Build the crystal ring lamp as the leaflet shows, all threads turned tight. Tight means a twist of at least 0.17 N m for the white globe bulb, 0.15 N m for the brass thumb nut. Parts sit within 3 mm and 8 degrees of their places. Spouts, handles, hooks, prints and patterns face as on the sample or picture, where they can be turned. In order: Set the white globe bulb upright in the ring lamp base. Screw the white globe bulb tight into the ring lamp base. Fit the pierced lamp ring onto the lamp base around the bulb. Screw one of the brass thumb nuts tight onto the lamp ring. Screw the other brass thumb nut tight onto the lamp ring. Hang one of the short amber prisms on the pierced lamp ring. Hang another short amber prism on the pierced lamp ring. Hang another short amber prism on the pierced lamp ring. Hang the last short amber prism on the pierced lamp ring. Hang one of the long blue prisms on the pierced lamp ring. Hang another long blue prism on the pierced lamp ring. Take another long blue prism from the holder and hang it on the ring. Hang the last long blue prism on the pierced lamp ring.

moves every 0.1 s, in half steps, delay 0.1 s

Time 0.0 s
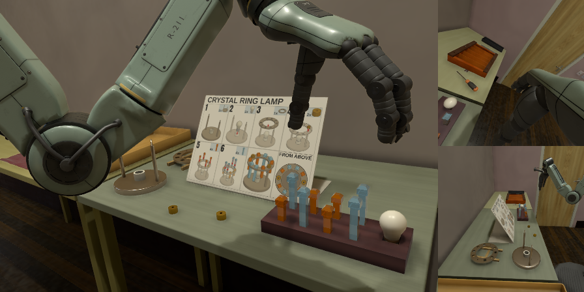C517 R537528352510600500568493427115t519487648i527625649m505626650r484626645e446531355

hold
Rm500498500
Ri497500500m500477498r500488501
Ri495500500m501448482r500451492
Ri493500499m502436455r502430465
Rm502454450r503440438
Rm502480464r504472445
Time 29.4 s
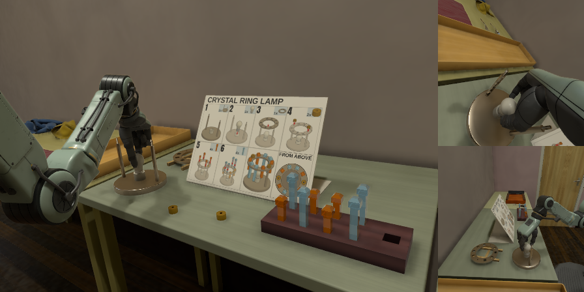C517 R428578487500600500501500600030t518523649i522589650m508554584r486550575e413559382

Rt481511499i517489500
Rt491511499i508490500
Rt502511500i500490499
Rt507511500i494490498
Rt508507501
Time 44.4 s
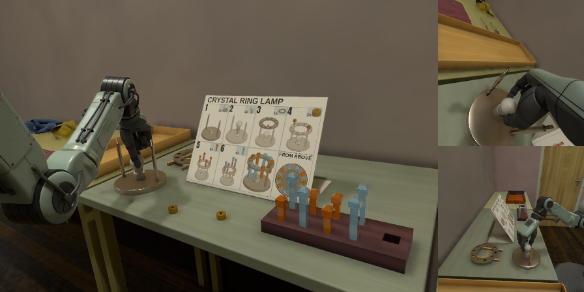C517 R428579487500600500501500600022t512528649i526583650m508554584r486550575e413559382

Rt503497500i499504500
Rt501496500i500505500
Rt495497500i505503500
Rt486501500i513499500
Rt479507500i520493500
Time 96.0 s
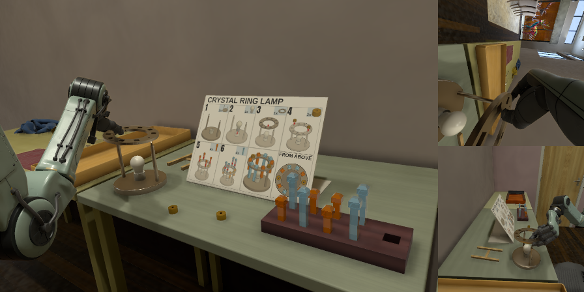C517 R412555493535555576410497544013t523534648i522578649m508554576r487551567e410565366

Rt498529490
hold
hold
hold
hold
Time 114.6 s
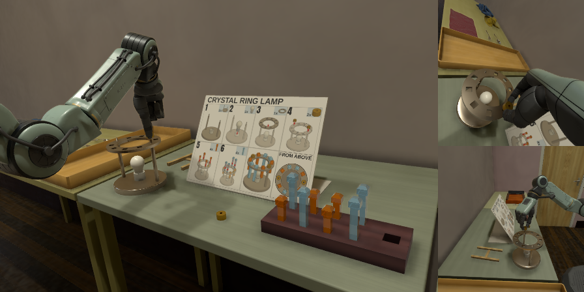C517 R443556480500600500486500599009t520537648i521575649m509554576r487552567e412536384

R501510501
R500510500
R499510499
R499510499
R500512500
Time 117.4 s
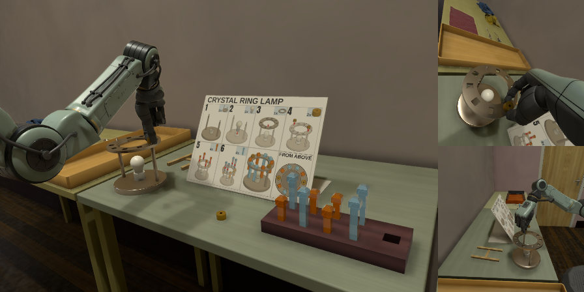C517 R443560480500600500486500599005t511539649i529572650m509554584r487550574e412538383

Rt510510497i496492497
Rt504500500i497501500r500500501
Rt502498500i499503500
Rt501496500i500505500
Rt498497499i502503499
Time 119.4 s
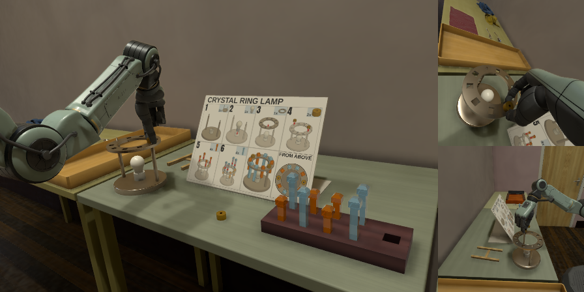C517 R443560480500600500486500599006t512538649i528573649m509554584r487550575e412538383

Rt508510497
Rt503499500i498502500
Rt501496500i499505500
Ri500505500
Rt495498500i505502500
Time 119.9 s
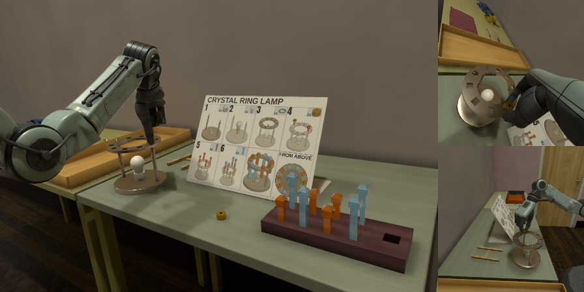C517 R443560480500600500486500599012t519534649i521576649m509554584r487550575e412538383

Rt488502499i511498500
Rt484507500i514493500
Rt487508500i512492500
Rt496509500i505492500
Rt504510499i498491498
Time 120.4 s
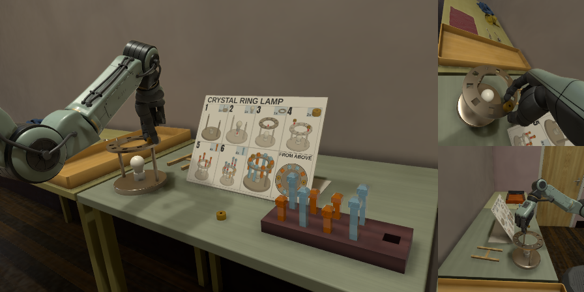C517 R443560480500600500486500599009t505536649i534574649m509554584r487550575e412538383

Rt509511499i494489497
Rt509506500i495493498
hold
Rt509505499i495495498
Rt510505498i495495497
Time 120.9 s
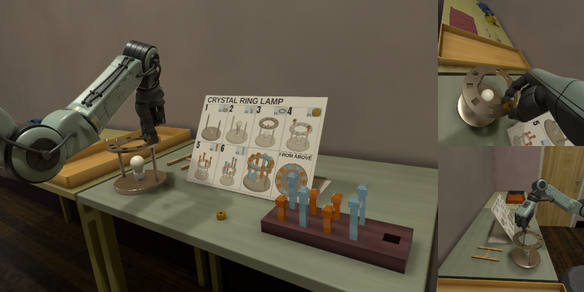C517 R443560480500600500486500599000t506543649i535568649m509554584r487550575e412538383

Rt511505498i494495497
Rt511506498i493494497
Rt511508497i493493497
Rt510509497i494492497
Rt509510497
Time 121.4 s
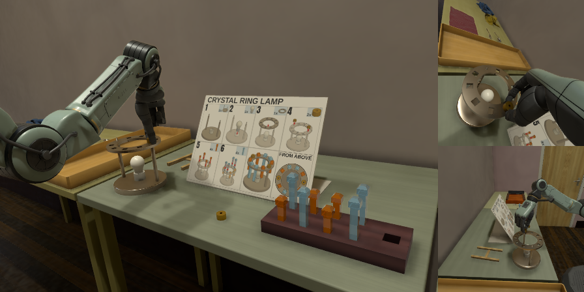C517 R443560480500600500486500599007t513537649i526573649m509554584r487550575e412538383

Rt504500500i497501500
Rt502498500i499504500
Rt501496500i500505500
Rt498497499i503503499
Rt491500500i509500500
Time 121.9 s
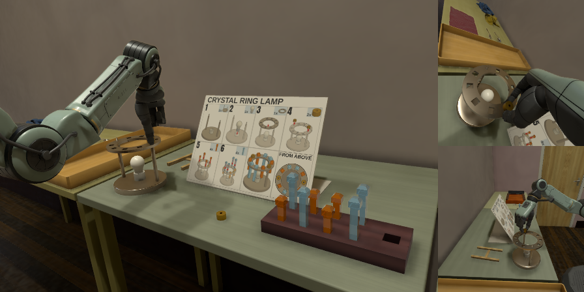C517 R443560480500600500486500599013t519534649i521577649m509554584r487550575e412538383

Rt486505500i514495500
Rt486509500i514492500
Rt492509500i507492500
Rt501509499i500491499
Rt507510499i495490498
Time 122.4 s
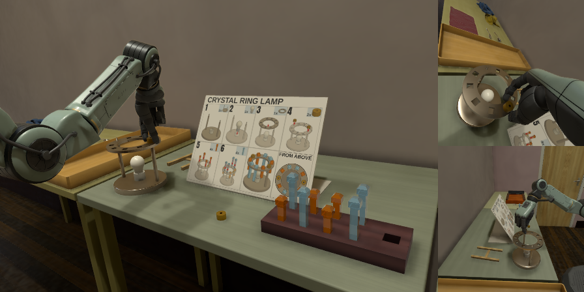C517 R443560480500600500486500599004t503539649i538571649m509554584r487550575e412538383

Rt509510499i494490497
Rt508505500i495494498
Rt509505500
Rt510505499i495495498
Rt511505498i495495497
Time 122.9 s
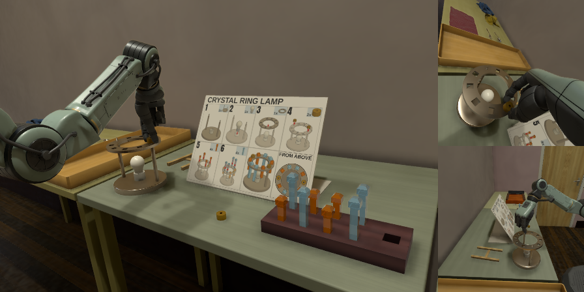C517 R443560480500600500486500599000t506542649i534568649m509554584r487550575e412538383

Rt511506498i493495497
Rt512507497i494494496
Rt511508497i494493497
Rt510510497i495492497
hold
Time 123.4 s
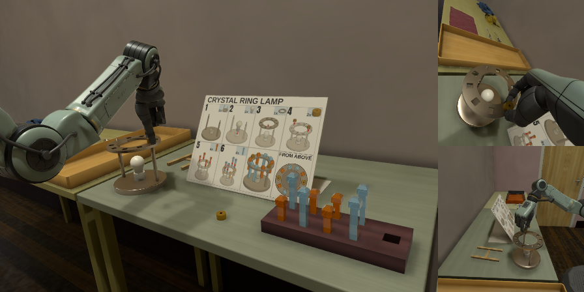C517 R443560480500600500486500599007t513537649i526573649m509554584r487550575e412538383

Rt503499500i498502500
Rt501496500i500505500
Rt499496500i502504500
Rt494498500i507501500
Rt488503500i512497500
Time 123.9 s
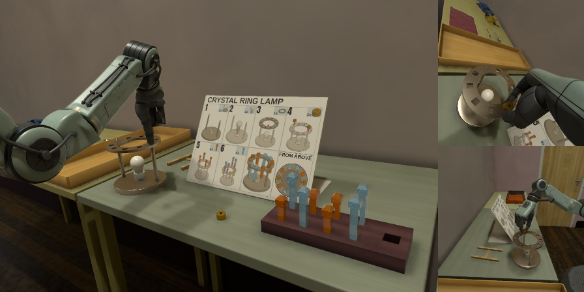C517 R443560480500600500486500599014t519533649i522578649m509554584r487550575e412538383

Rt485507500i514493500
Rt489509499i510492499
Rt497509499i503492499
Rt505510499i497491498
Rt508510499i494490498
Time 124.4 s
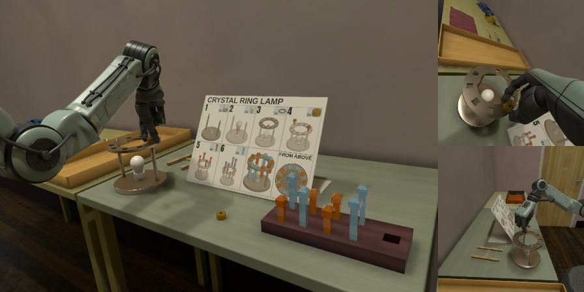C517 R443560480500600500486500599002t503541648i538570649m509554584r487550575e412538383

Rt509506500i495493499
Ri495494498
Rt509505499i495495497
R500502500t510505498i494495497
Rt511506498i494495497
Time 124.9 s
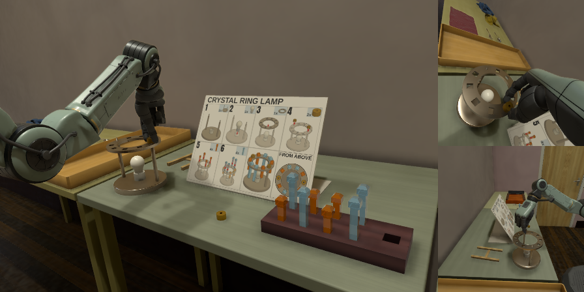C517 R443560480500600500486500599001t506542649i533569649m509554584r487550575e412538383

Rt512507498i494494497
Rt512508498i494493497
Rt511509497i495492497
Rt509510497
Rt503499499i498501500
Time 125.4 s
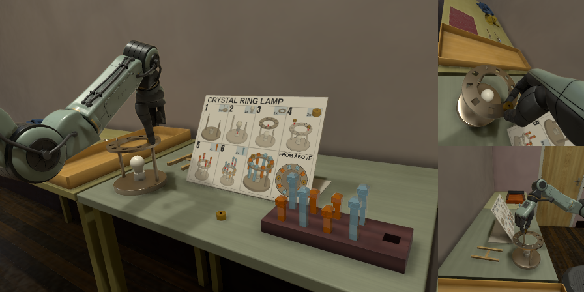C517 R443560480500600500486500599008t516537649i524574649m509554584r487550575e412538383

Rt501497499i499504500
Rt500496500i500505500
Rt496498500i504503500
Rt490501500i510499500
Rt485506500i514494500
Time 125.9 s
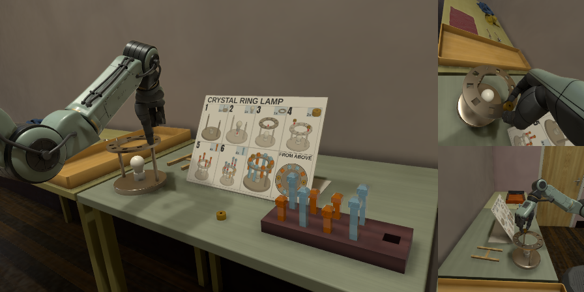C517 R443560480500600500486500599014t519533648i521578649m509554584r487550575e412538383

Rt486508500i513492500
Rt493509500i506492500
Rt502510500i499491499
Rt508511499i494490497
Rt510507500
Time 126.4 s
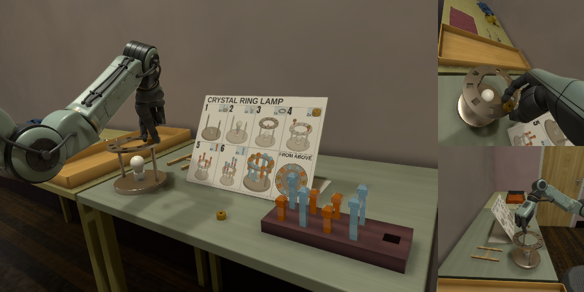C517 R443560480500600500486500599000t503543648i537569649m509554584r487550575e412538383

Ri495494498
Rt510505499
Rt510505498i495494497
Rt511506498i494494497
Rt511506498i493494497
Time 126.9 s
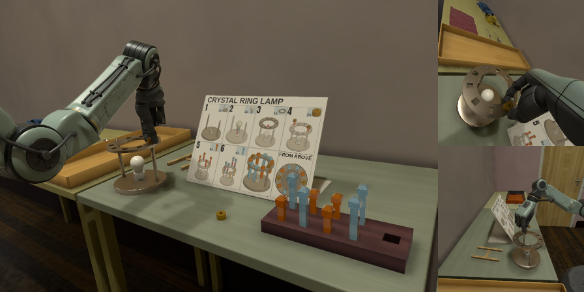C517 R443560480500600500486500599001t508541649i533570650m509554584r487550575e412538383

Rt511507497i493493497
Rt511509497i495492497
Ri496492497
Rt504500500i497501500
Rt502498500i498503500
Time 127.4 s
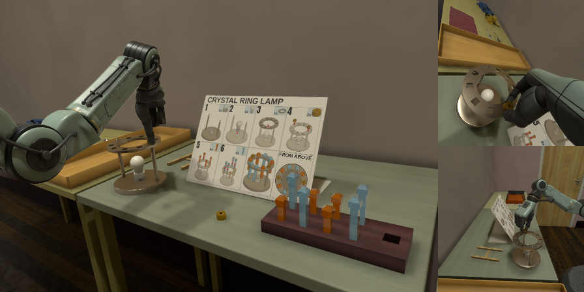C517 R443561480500600500486500599008t517536649i523574650m509554584r487550575e412538383

Rt502496500i500505500
Rt499497499i502503499
Rt493499499i508501499
Rt486504500i513496500
Rt485508500i514493500
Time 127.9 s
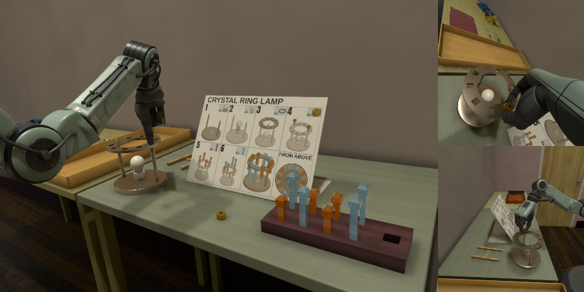C517 R443560480500600500486500599014t519532648i523578649m509554584r487550575e412538383

Rt490509500i509492500
Rt499509499i501492499
Rt506510499i496490498
Rt509510499i494490497
Rt509506500i495494498
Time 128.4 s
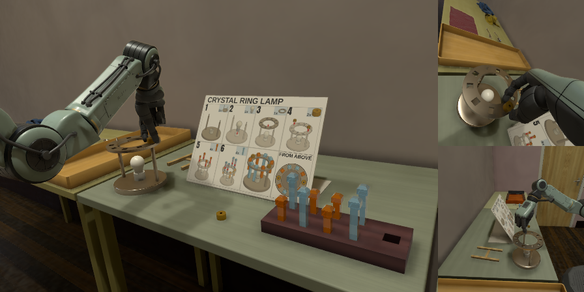C517 R443560480500600500486500599000t504542648i537568649m509554584r487550575e412538383

Rt509505500
Rt509505499i495495498
Rt510506498i495495497
Rt511506498i494494497
Rt511507498i493494497
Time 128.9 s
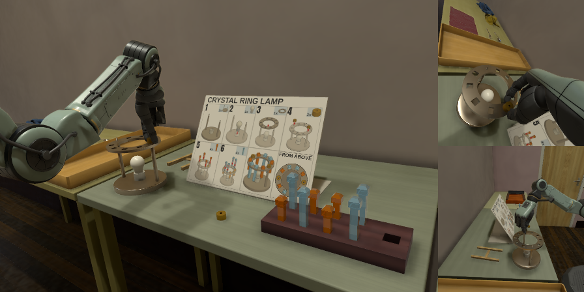C517 R443560480500600500486500599003t508540649i532570649m509554584r487550575e412538383

Rt511508497i493493497
Rt510509497
Rt509510497i498491498
Rt503499500i498502500
Rt502496500i499505500
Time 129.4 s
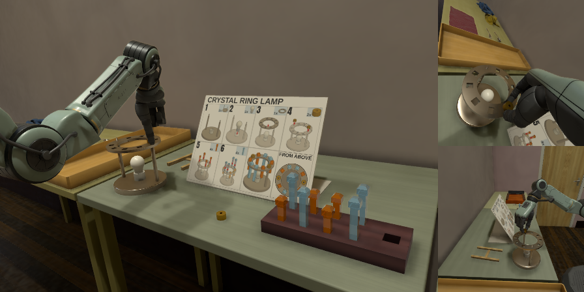C517 R443561480500600500486500599009t518536649i522574649m509554584r487550575e412538383

Rt500496500i500505500
Rt495498500i505502500
Rt488502500i511498500
Rt485507500i515493500
Rt487509500i512492500
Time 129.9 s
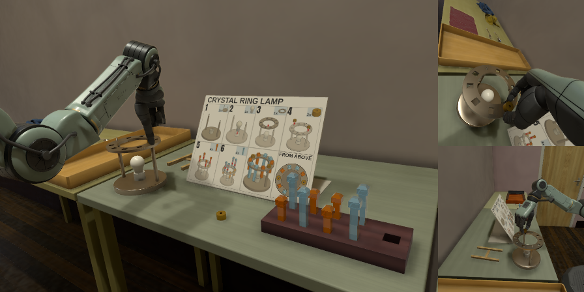C517 R443560480500600500486500599015t516532649i524579649m509554584r487550575e412538383

Rt495509499i504492499
Rt503510499i497491498
Rt509510498i494490497
Rt510506500i495493498
R500500500
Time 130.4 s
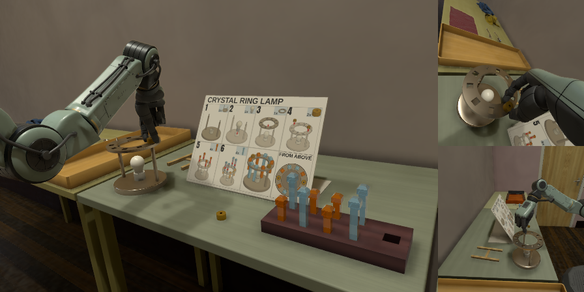C517 R443560480500600500486500599000t504544648i535567649m509554584r487550575e412538383

Rt509505500i496494498
Rt510505498i495494497
Rt511505498i494495497
Rt511506498i493494497
Rt511508497i493493497
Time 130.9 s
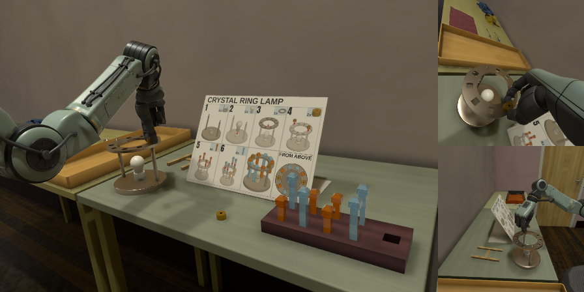C517 R443560480500600500486500599004t509540648i531571649m509554584r487550575e412538383

Rt511509497i495492497
Rt510510497i497492497
Rt504500500i497501500
Rt502497500i498504500
Rt501496500i499505500
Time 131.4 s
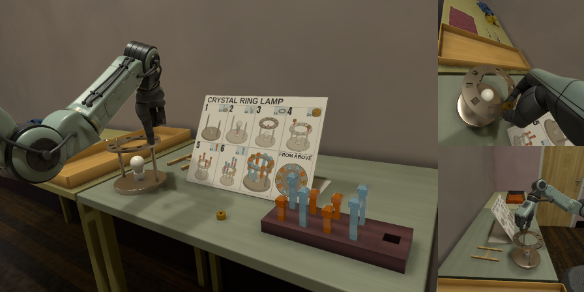C517 R443561480500600500486500599009t518536649i522575649m509554584r487550575e412538383

Rt498497500i503503500
Rt491500500i509500500
Rt486505500i514495500
Rt486509500i514492500
Rt492509499i508492499
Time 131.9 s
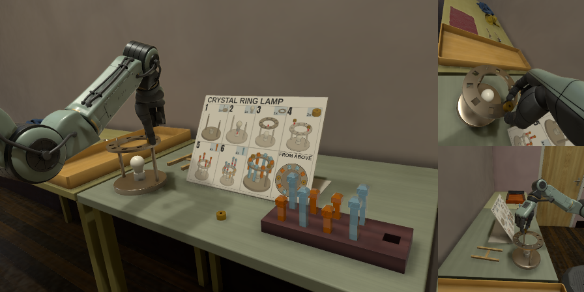C517 R443561480500600500486500599013t510533649i530577649m509554584r487550575e412538383

Rt500510499i500491499
Rt507510499i495490498
Rt509510499i494490498
Rt509505500i496494498
Ri495495498
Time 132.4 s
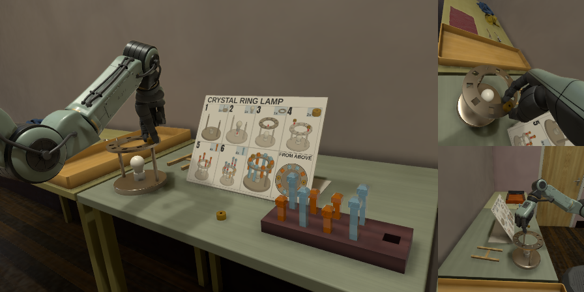C517 R443560480500600500486500599000t505544648i535567649m509554584r487550575e412538383

Rt510505499i495495497
Rt511505498i494495497
Rt512506498i494494497
Rt512507497i494494497
Rt511508497i494493497
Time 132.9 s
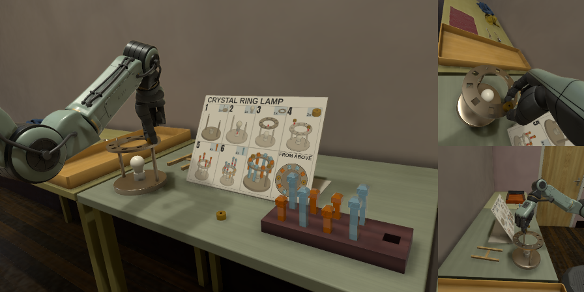C517 R443561480500600500486500599005t510539649i529572650m509554584r487550575e412538383

Rt510510497i495492497
Rt509510497
Rt503499500i498502500
Rt502496500i500505500
Rt499496500i501504500
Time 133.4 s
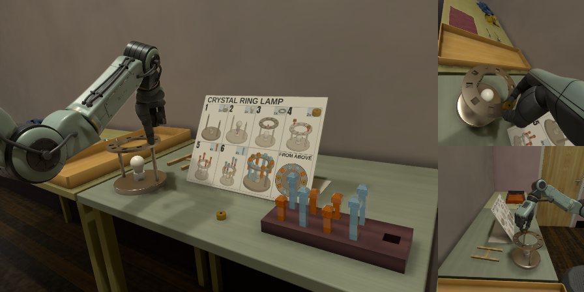C517 R443561480500600500486500599010t519536648i521575649m509554584r487550575e412538383

Rt494499500i507502500
Rt487503500i512497500
Rt485507500i515493500
Rt489509499i510492499
Rt497509499i503492499
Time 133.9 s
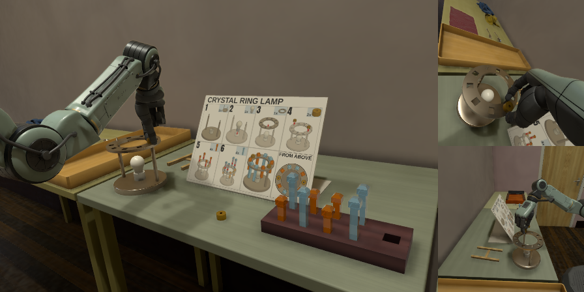C517 R443561480500600500486500599010t507535649i534576650m509554584r487550575e412538383

Rt505510499i496491498
Rt509510499i494490497
Rt509506500i495493498
Rt509505500i496494498
Rt509505499i495494498
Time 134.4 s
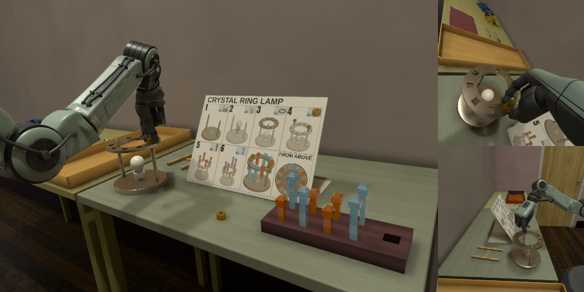C517 R443561480500600500486500599000t505543648i535568649m509554584r487550575e412538383

Rt510505499i494495498
Rt511506498i494495497
Rt512507498i494494497
Rt512508497i494493497
Rt512509497i495492497
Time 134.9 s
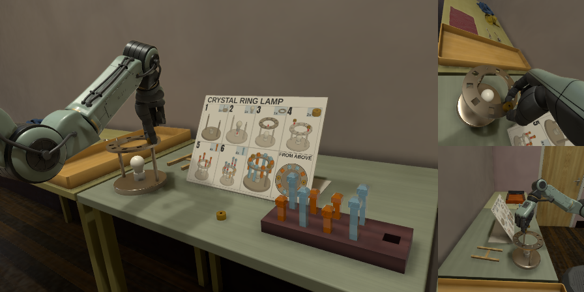C517 R443560480500600500486500599006t511538649i528573649m509554584r487550575e412538383

Ri496491497
R499500499t503500500i497501500
Rt501497500i499504500
Rt500496500i501505500
Rt496497500i504503500
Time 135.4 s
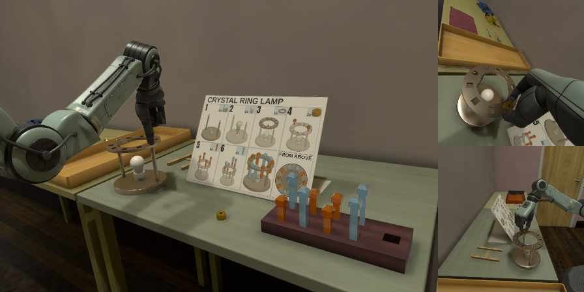C517 R443561480500600500486500599010t519535649i521575650m509554584r487550575e412538383

Rt489501500i510499500
Rt485506500i514494500
Rt486509499i513492499
Rt494509499i506492499
Rt502509499i499491498
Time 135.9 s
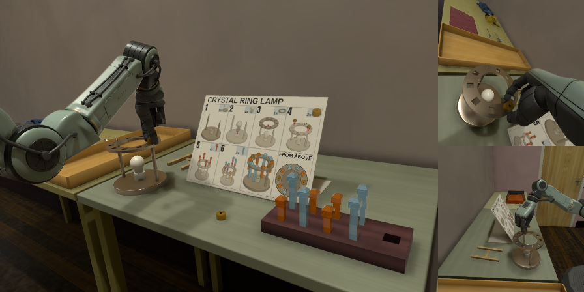C517 R443561480500600500486500599010t506536649i534575650m509554584r487550575e412538383

Rt508510499i494490498
Rt510506500
hold
Rt510505500i496494498
Rt510506499i495494498
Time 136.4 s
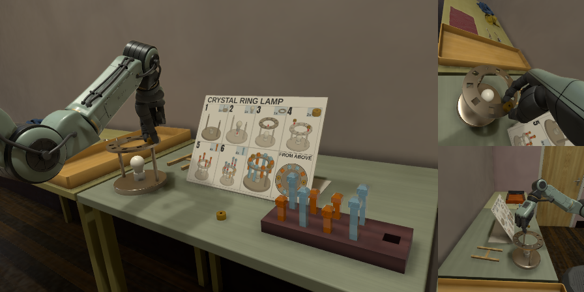C517 R443560480500600500486500599000t506542648i535568649m509554584r487550575e412538383

Rt510506498i493494497
Rt511506498i493494497
Rt511507497i493493496
Rt511509497i495492497
Rt509510497i496492497
